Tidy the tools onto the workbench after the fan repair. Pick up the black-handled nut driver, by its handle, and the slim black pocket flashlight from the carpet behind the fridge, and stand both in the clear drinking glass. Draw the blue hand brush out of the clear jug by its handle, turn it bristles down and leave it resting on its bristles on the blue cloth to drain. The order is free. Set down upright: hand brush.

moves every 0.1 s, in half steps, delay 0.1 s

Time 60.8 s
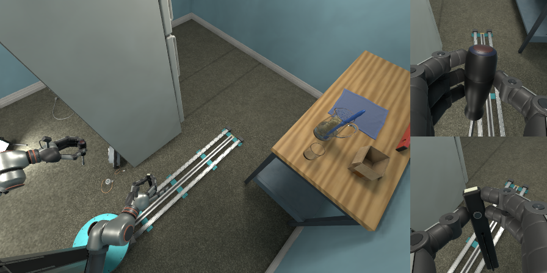C562 R439695299518548586598500480014t500482644i523511646m500514646r477586642e406681169 L354690338567553552561500421026t500523645i523480647m500479646r477480646e248699277

B540487500
B548485500
B555483501
B559481501
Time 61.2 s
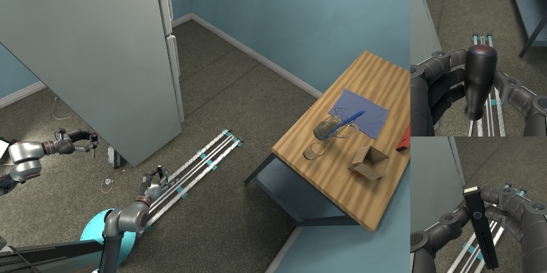C562 R452696311518548586598500480014t500482644i523511646m500514646r477586642e418681180 L367690350567553552561500421026t500523645i523480647m500479646r477480646e260699288

B561480500
B561481500
B558482500
B552483500
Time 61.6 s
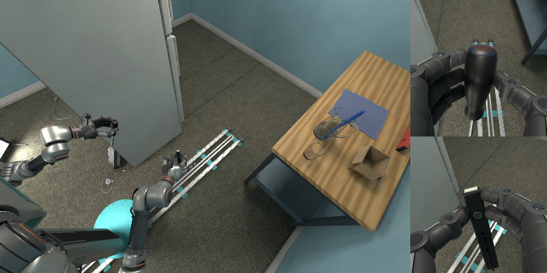C562 R473696330518548586598500480014t500482644i523511646m500514646r477586642e439681200 L387690369567553552561500421026t500523645i523480647m500479646r477480646e280699307

B545486500
B537489500
B526491500
B515495500
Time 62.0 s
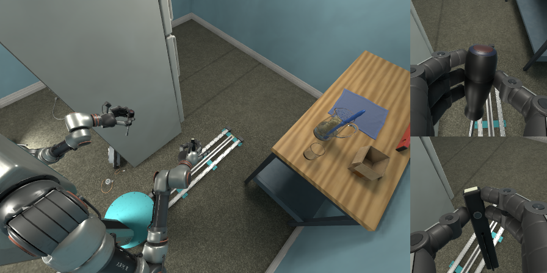C562 R489696346518548586598500480014t500482644i523511646m500514646r477586642e454681214 L403690384567553552561500421026t500523645i523480647m500479646r477480646e296699322

hold
B501499498
B502499495
B506499491
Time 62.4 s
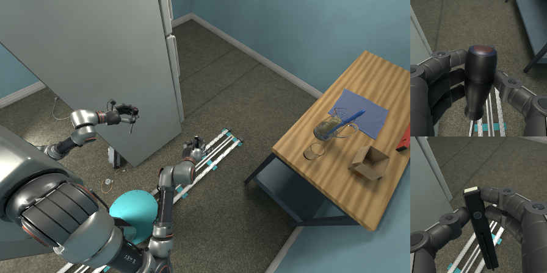C562 R491696348518548586598500480014t500482644i523511646m500514646r477586642e458681217 L406690387567553552561499421026t500523645i523480647m500479646r477480646e299699325

B509497488
B512496486
B514496483
B516496479
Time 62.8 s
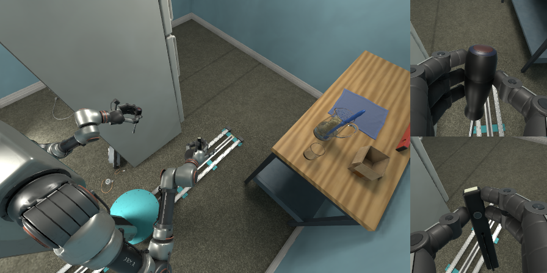C562 R496696346521548585597500476014t500482644i523511646m500514646r477586642e458681216 L412690387569553550559500419026t500523645i523480647m500479646r477480646e304699329

B518495476
B521494474
B524495471
B526495468
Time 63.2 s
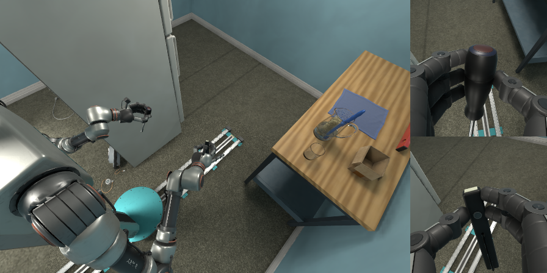C562 R506695341527548584595500470014t500482644i523511646m500514646r477586642e459681215 L426690388572552545553500415026t500523645i523480647m500479646r477480646e314699339

B529494466
B533495463
B536496461
B539496458
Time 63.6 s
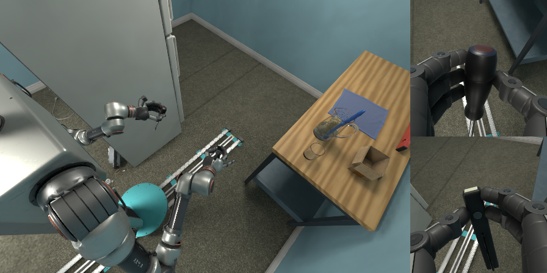C562 R521696335535548581592500460014t500482644i523511646m500514646r477586642e461681214 L446690390577553537544500410026t500523645i523480647m500479646r477480646e329699353

B543497456
B546498454
B549500452
B552502450
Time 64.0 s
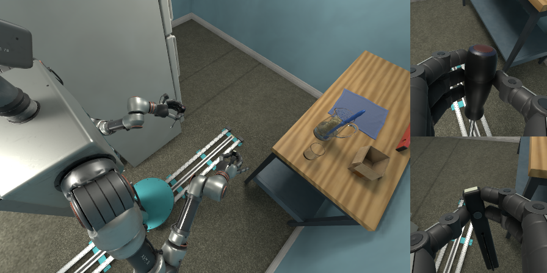C562 R540696327546548575585500448014t500482644i523511646m500514646r477586642e464681216 L472690393581553526531500405026t500523645i523480647m500479646r477480646e351699371

B556504448
B558507447
B560510445
B563512444
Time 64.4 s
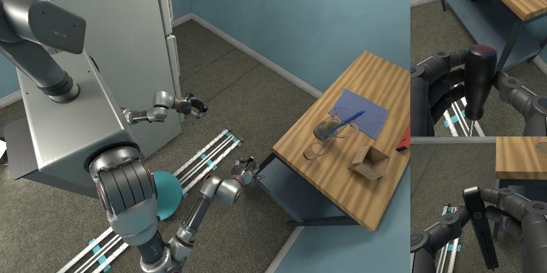C562 R559696320557548567576500435014t500482644i523511646m500514646r477586642e466681221 L503690395584553513516500401026t500523645i523480647m500479646r477480646e380699392

B565515443
B566519442
B567523441
B567526440
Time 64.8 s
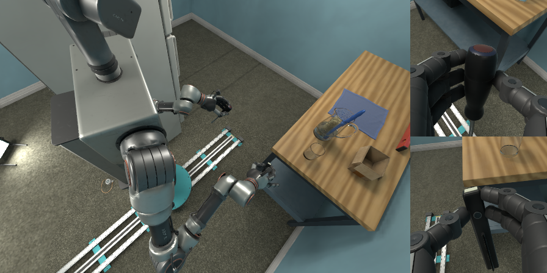C562 R578696313568548556564500423014t500482644i523511646m500514646r477586642e469681232 L535690396585553499498500400026t500523645i523480647m500479646r477480646e414699415

B567529439
B566533439
B566537439
B564540438
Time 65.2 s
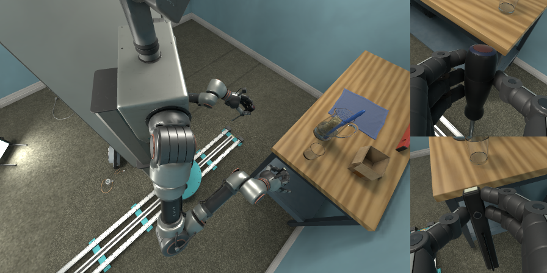C562 R593696307577548543548500412014t500482644i523511646m500514646r477586642e472681248 L567690397583553483480500402026t500523645i523480647m500479646r477480646e451699438

B562543438
B560545439
B557548439
B553550440
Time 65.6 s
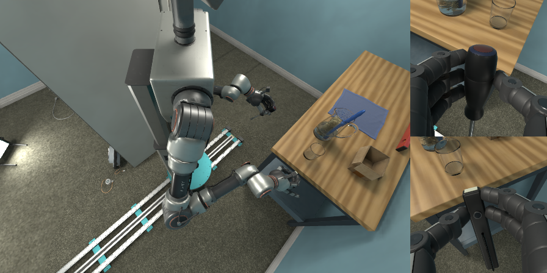C562 R604696304583548527531500405014t500482644i523511646m500514646r477586642e474681269 L596690398579553467462500408026t500523645i523480647m500479646r477480646e490699460

B550551440
B547551441
B543552442
B539553443
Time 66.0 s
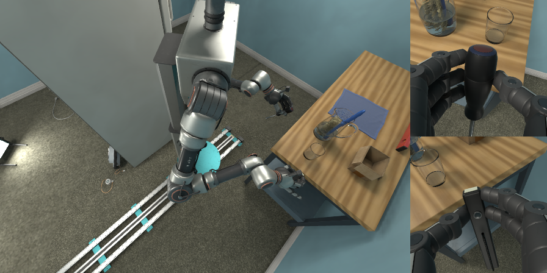C562 R610696303587548511513500401014t500482644i523511646m500514646r477586642e476681292 L619690397571553453445500416026t500523645i523480647m500479646r477480646e526699477

B536552444
B532551446
B527550448
B524549449
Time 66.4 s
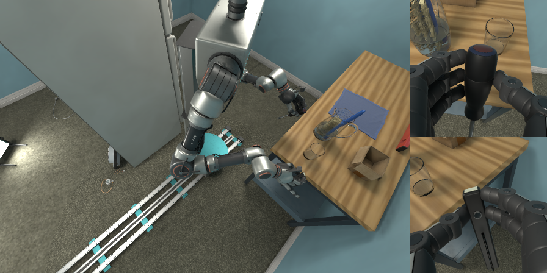C562 R611696305588548496496500400014t500482644i523511646m500514646r477586642e477681317 L636690395562553442432500427026t500523645i523480647m500479646r477480646e558699490

B522547450
B519544452
B515542455
B512540457
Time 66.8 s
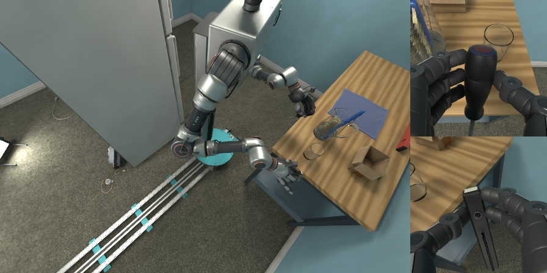C562 R608696307586548483481500402014t500482644i523511646m500514646r477586642e477681340 L646690393553553433422500438026t500523645i523480647m500479646r477480646e584699499

B511537459
B509534462
B507531464
B505528466
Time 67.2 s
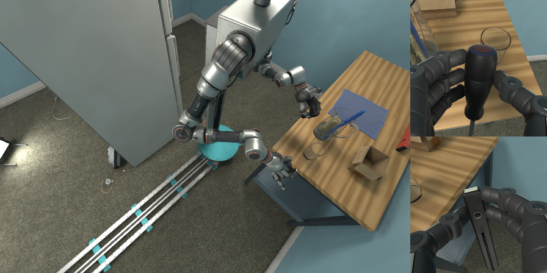C562 R603696311583548472468500405014t500482644i523511646m500514646r477586642e477681360 L652690391544553427414500448026t500523645i523480647m500479646r477480646e603699504

B504526469
B504523472
B502520475
B501518478
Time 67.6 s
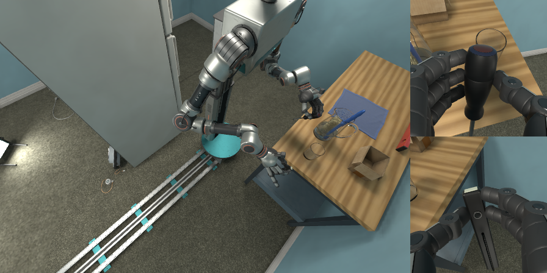C562 R597696314580548464459500409014t500482644i523511646m500514646r477586642e477681375 L654690389536553423410500457026t500523645i523480647m500479646r477480646e616699506

B501515481
B501513483
B501510486
B500508489
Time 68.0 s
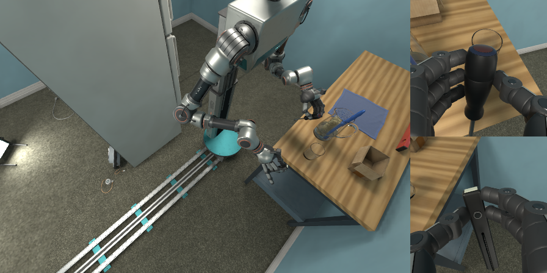C562 R593696317578548459454500411014t500482644i523511646m500514646r477586642e477681385 L654690388532553421407500463026t500523645i523480647m500479646r477480646e624699507

B500505493
B500503496
hold
hold
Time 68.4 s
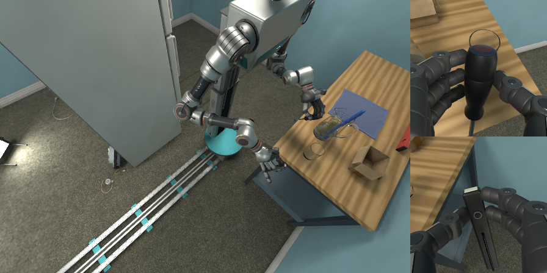C562 R591696318577548458452500412014t500482644i523511646m500514646r477586642e476681389 L654690388530553420406500465026t500523645i523480647m500479646r477480646e627699508

hold
R524496511501496498500
R550490525500492496500
R574484536502488494500
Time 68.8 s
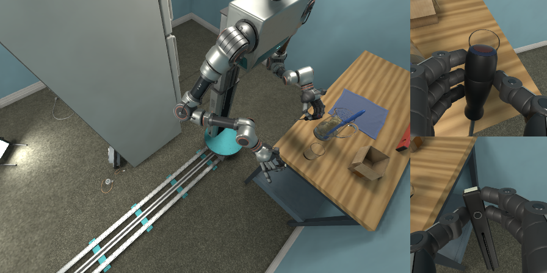C562 R593695318578548459453501412014t500482644i523511646m500514646r477586642e478682388 L654690387530553420406500465026t500523645i523480647m500479646r477480646e627699508

R590480541503486492500
R599480545504484491500
R600480548504482491500e568522475
R600480548504482491500e568518475 Lt500479492i500514495m500514495r500512496
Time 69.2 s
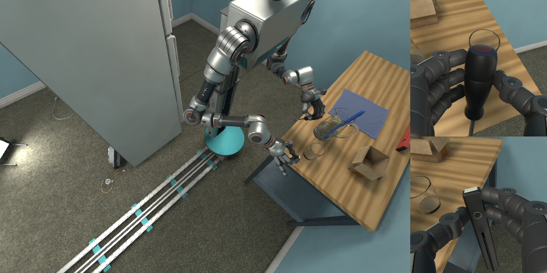C562 R612691327584543467462505408014t500482644i523511646m500514646r477586642e491688385 L654690388530553420406500465026t500523645i523480647m500479646r477480646e627699508

R600480548504482491500e575518479
R602478549504482491500e580516483
R603478547502484489500e579512484
R595482545502484489500e575506487
